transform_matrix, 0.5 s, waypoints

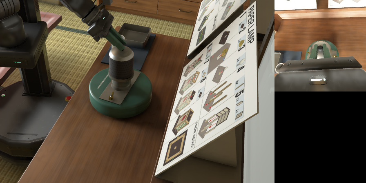R 405 539 243, 10 71 -70, 99 -14 0, 17. Camera 1293 582 849, -74 2 -68, -2 100 5
matrix: 0.101 0.989 0.103 0.405 0.689 -0.145 0.710 0.539 0.717 -0.001 -0.697 0.243; gripper: 0.017

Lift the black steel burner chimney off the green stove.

matrix: 0.114 0.987 0.115 0.413 0.687 -0.162 0.709 0.535 0.718 -0.002 -0.696 0.281; gripper: 0.008
